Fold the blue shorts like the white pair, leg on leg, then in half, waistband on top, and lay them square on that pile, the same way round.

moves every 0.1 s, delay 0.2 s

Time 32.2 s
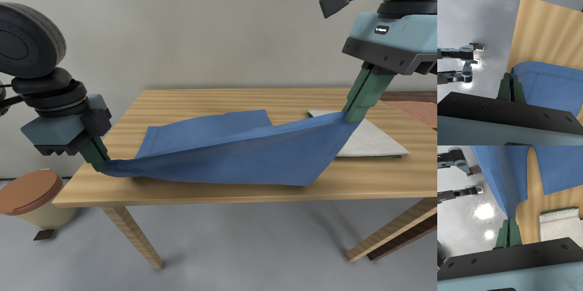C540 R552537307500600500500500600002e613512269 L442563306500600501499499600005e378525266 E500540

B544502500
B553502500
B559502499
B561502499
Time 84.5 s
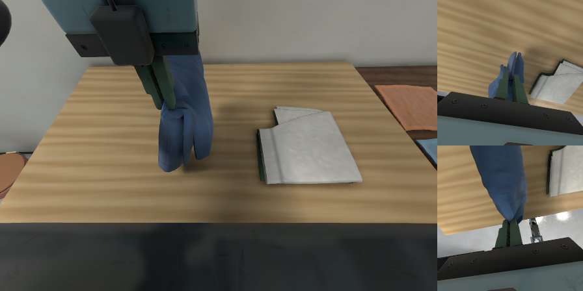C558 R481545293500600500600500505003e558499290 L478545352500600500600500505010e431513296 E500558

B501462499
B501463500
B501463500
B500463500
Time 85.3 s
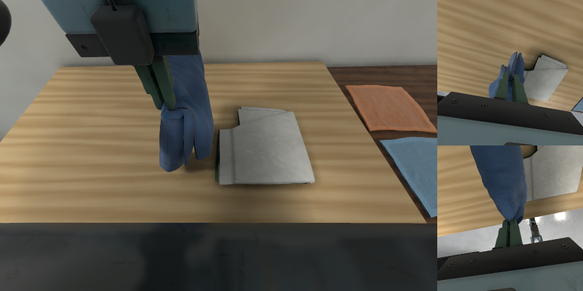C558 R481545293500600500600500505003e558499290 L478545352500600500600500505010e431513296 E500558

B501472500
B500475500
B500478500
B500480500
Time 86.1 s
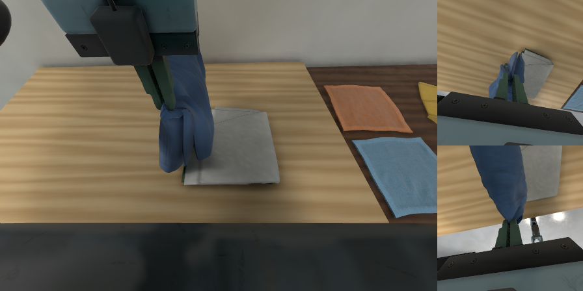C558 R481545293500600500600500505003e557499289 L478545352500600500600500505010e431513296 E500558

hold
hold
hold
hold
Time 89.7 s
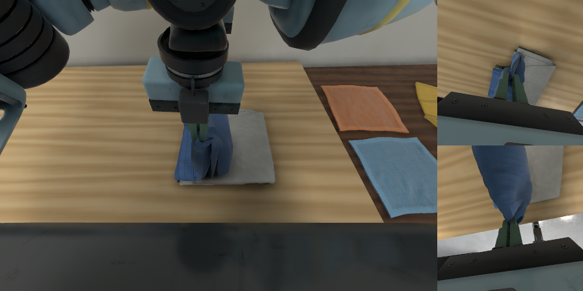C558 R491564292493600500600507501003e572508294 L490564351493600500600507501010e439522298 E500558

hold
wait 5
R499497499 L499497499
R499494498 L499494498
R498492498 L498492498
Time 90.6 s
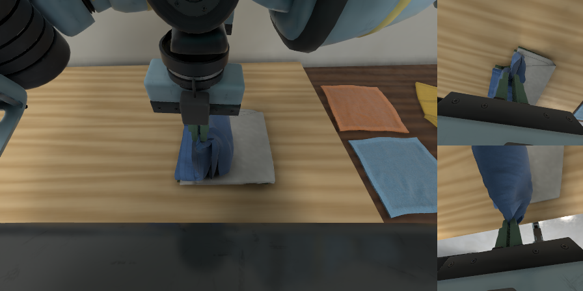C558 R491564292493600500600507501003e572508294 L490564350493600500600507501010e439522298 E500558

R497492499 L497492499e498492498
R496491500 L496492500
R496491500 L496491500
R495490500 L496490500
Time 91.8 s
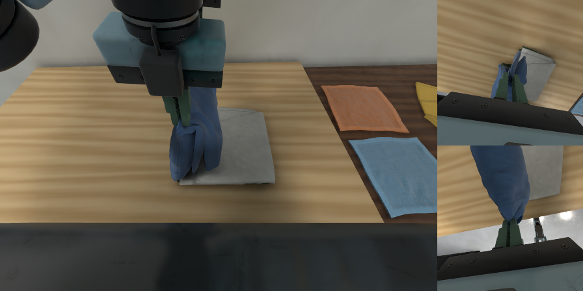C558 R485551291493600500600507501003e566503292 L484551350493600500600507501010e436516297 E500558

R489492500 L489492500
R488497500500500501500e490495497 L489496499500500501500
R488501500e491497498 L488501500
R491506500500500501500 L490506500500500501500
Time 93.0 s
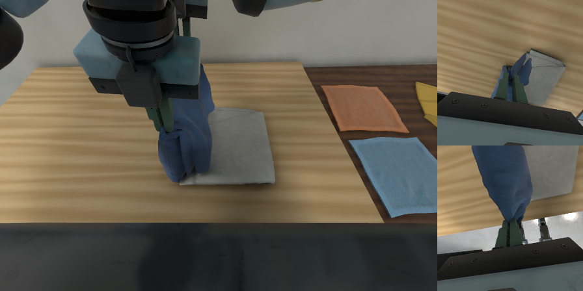C558 R478556291490600500599510502003e560504292 L477556350490599500599510501010e429517297 E500558

R504509500 L504509500
R504508500500500501500 L504509500
R504507500 L504507500
R504507500 L504506500
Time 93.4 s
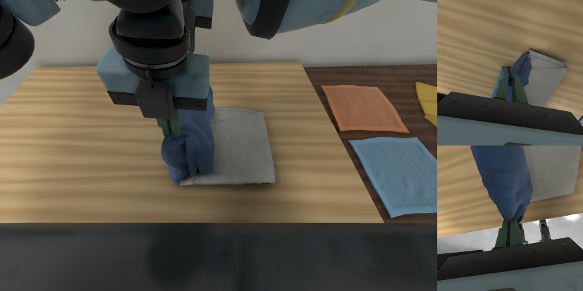C558 R480560291489599500599511501003e563506294 L479560350488599500599512501010e431519297 E500558

R503506500 L503505500500500501500
L502503500
hold
hold
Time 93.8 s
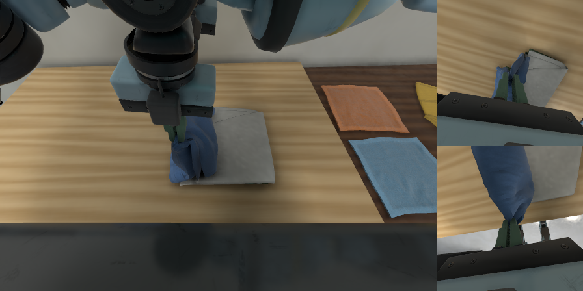C558 R481563291488599500599512501003e565508294 L481563350488599500599512501010e432520298 E500558

R500500500500500501500 L499500500
hold
hold
hold
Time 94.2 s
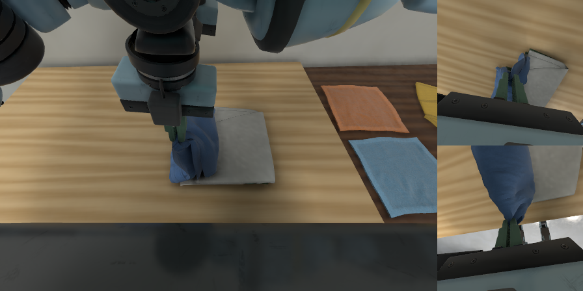C558 R481563291488599500599512501003e565508294 L481563350488599500599512501010e432521298 E500558

hold
hold
hold
R503501500 L503501500
R507502500 L507502500
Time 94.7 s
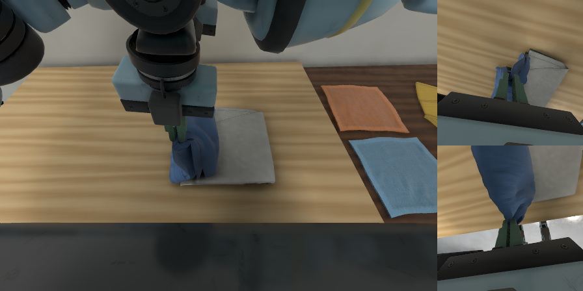C558 R481563291488599500599512501003e566508294 L481563350488599500599512501010e432521298 E500558

R510502500 L510502500
R511503500500500501500 L511503500500500501500
R511504500 L511504500
R512504500 L512504500
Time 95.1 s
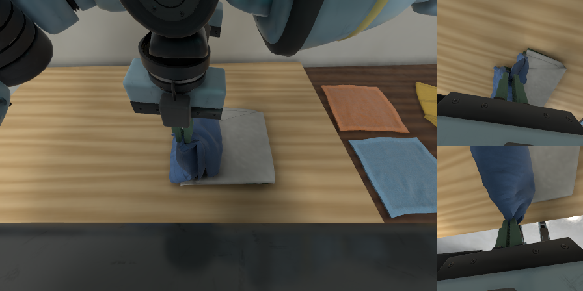C558 R484564291487599500599513501003e568509294 L484564350488599500599512501010e434521298 E500558

R512504500e514499498 L513504500
R513505501500500501500 L513505500500500501500
R514506500 L514506500
R514507500 L514506500
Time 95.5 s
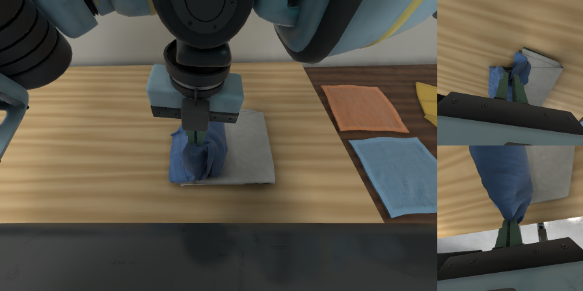C558 R490566291487599500599513501003e574509294 L489566350487599500599513501010e440522298 E500558

R513507500 L514507500
R513507500 L513508500
R513508501 L513508501
R512508500 L512508501
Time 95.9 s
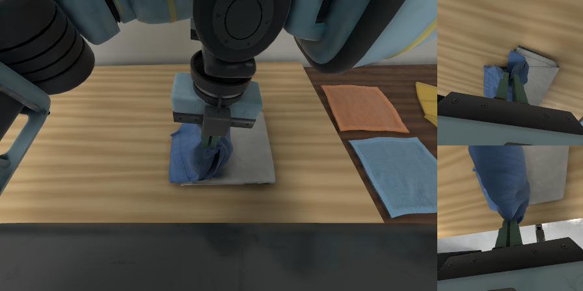C558 R496569291486599500599514501003e580511294 L495569350486599499599514501010e446524298 E500558

R512508500 L511508500e512500498
R511507500 L510507500e510501498
R509507501 L510506500e511504499
R508507500 L509507500e509504499
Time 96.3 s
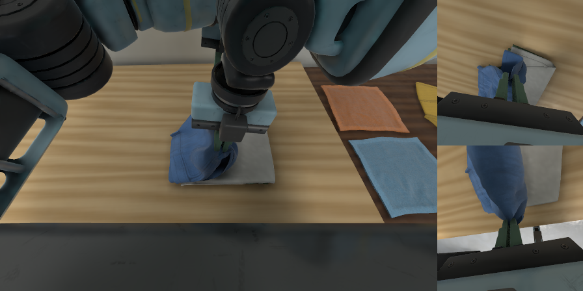C558 R501572291486599500599514501003e586514293 L500573350486599499599514501010e452525298 E500558

R508506500 L508506500
R506505500 L506505500
R503503500 L503503500
L501501500
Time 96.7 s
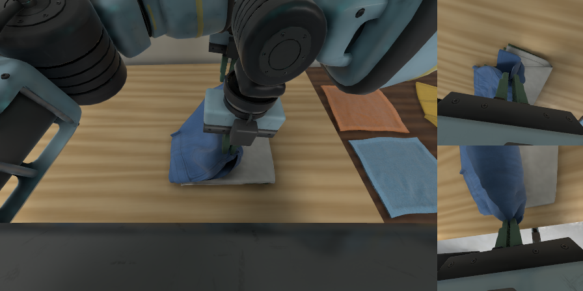C558 R505575292486599500599514501003e589516293 L504575350486599500599514501010e456527297 E500558

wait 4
L499499500 B500499500
R498500500 L498499500 B500498500
R497500500 L497500500 B500497500
R495500500 L495500500 B500495500
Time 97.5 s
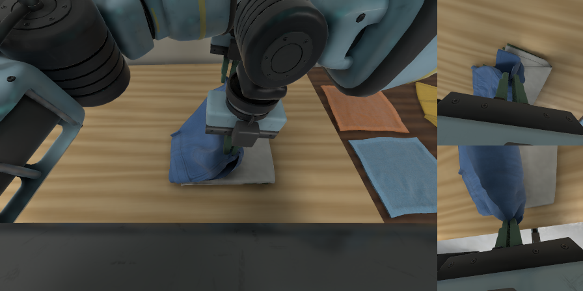C558 R505576292486599500599514501003e590516293 L505576350486599500599514501010e457528297 E500558

R494500499 L494500500 B501494500
R493500499 L493500500 B501493500
R492500500 L492500500 B501492500
R491500500 L491500499 B500490500
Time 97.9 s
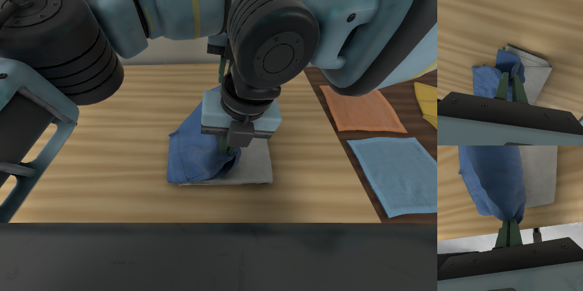C558 R503576291486599500599514501003e588516293 L503576350486599500599514501010e455527298 E500558

R490500499 L490500499 B500489500
R489499499 L489500499 B501488500
R487499499e487496502 L488499500 B501488500
R486500499e486496502 L486500500 B501487500
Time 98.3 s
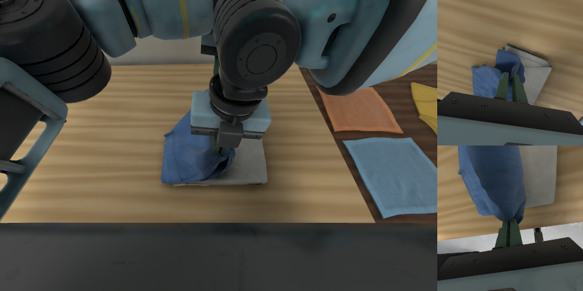C558 R499576291486599500599514501003e584516294 L499576350486599500599514501010e450527299 E500558

R486500499e486497502 L486500499 B501486500
R486500499 L486499499 B501485500
R486500499 L486500499 B501485500
R485500499 L484500499 B501484500
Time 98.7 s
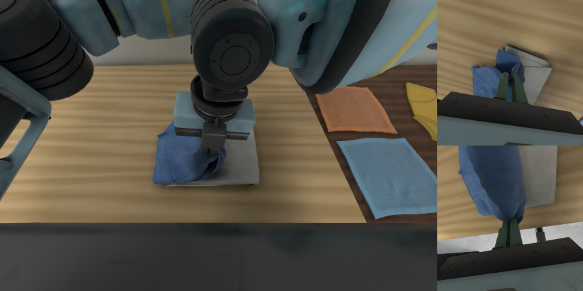C558 R493576291486599500599514501003e578515295 L493576349486599500599514501010e443527299 E500558

R484500499 L484500499 B501484500
R484500499 L484499499 B501484500
R484500499 L484500499e483496499 B501484499
R483500499 L484500499 B501483500
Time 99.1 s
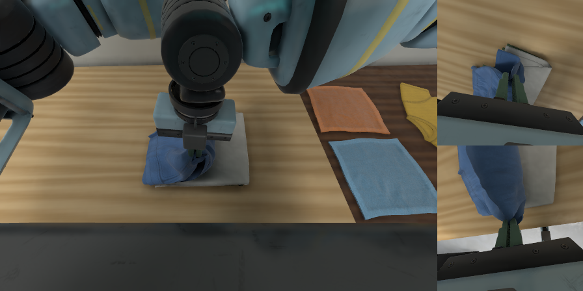C558 R487576290486599500599514501003e571515296 L486576349486599500599514501010e436527299 E500558

R483500499 L484499499 B501483500
R484500499 L484500499 B501483500
R485499499 L484500499 B501484500
R485500499 L484500499 B501484500
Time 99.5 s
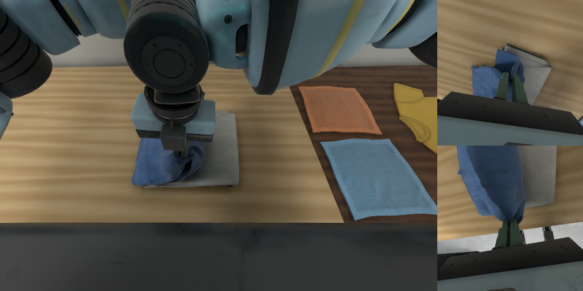C558 R479576290486599500599514501003e564515297 L479576348486599500599514501010e428526299 E500558

R485500499 L485500499 B501485500
R486500499 L486500499 B501486500
R486500499 L487500499 B501486500
R487500499e486499498 L487500500 B501486500
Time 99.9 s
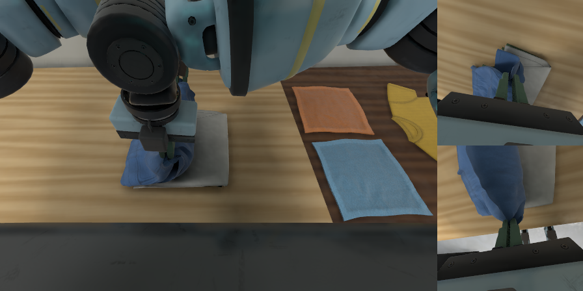C558 R473576289486599500599514501003e557515297 L472576348486599500599514501010e422527298 E500558

R488500499e488496497 L488500500 B501487500
R489500500e489499498 L489499499 B501489500
R489500499 L489499499 B501490500
R490500499 L490500499 B500491500
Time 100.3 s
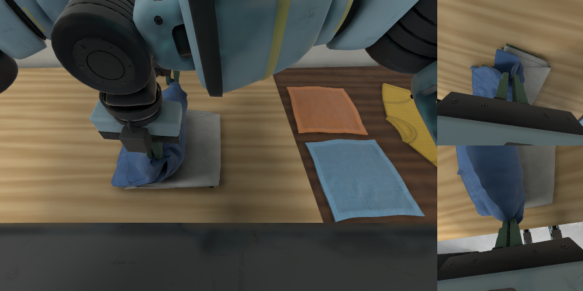C558 R467576289486599500599514501003e551515296 L466576348486599500599514501010e417527297 E500558

R492500499 L492500499e493498498 B500491500
R493499499 L493499500e494497498 B501492499
R494500500 L495500500e495499499 B501494499
R495501501 L495502500e496501499 B500495500
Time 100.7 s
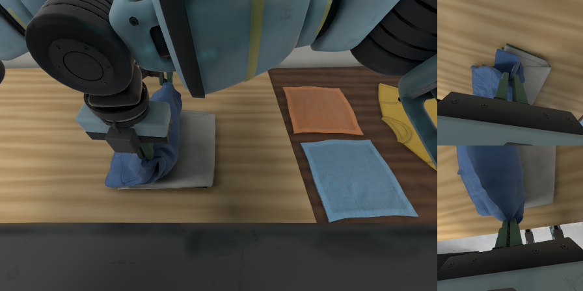C558 R463576289486599500599514501003e547515295 L462576347486599500599514501010e413527296 E500558

R496500500 L496500500e497500499 B500497501
R498499499 L498498500e498499499 B500498500
Le499500500
hold
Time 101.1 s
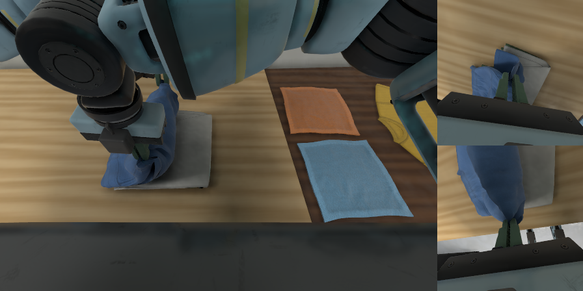C558 R461576289486599500599514501003e545516295 L460577347486599500599514501010e412527295 E500558

L500500500
hold
hold
hold
R504502501 L503502501
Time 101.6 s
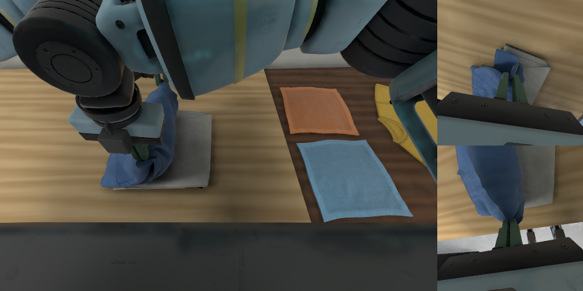C558 R460576289486599500599514501003e545516295 L460576347486599500599514501010e412527295 E500558

R507504501499500501500 L506504501500500501500
R509505501 L509506501
R509505501500500501500 L510506501500500501500
R509507500500500502500 L509506501500500502500
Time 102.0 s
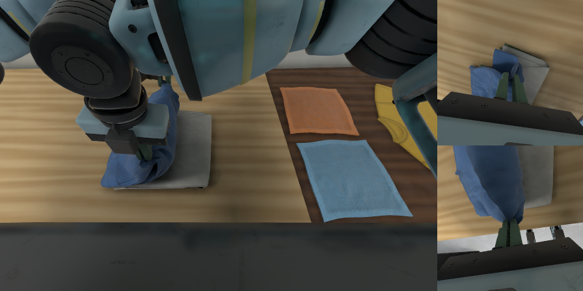C558 R462578289485599499599515501003e547516296 L462578348485599500599515501010e413527296 E500558

R510507500500500502500 L509506500
R511508500500500502500 L511508500500500502500
R512508500500500502500 L512508501500500502500
R512509500500500502500 L512509500500500502500
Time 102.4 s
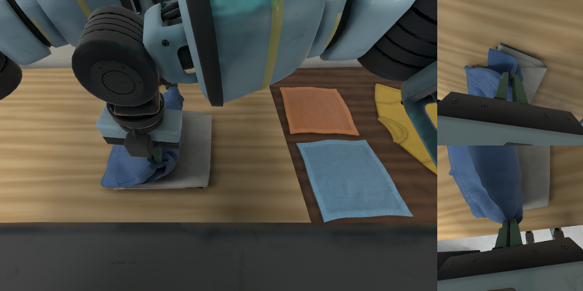C558 R466580289483598500598517501003e552518297 L466580348483599499599517501010e417529297 E500558

R512509501500500502500 L512509500501500502500
R512510500500500503500 L512509500501500502500
R512510500500500503500 L512510501500500503500
R512511500500500503500 L513511500500500503500
